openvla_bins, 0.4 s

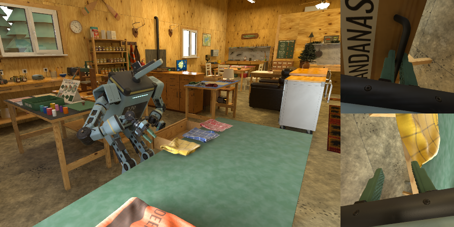R -116 164 1318, 72 69 -13, 49 -62 -61, 50. L -20 181 1810, 71 59 -39, -36 77 53, 10. Base. Camera 1374, -2 -96 -29

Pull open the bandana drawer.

128 128 128 128 128 128 117 122 127 133 128 128 128 0 128 128 128
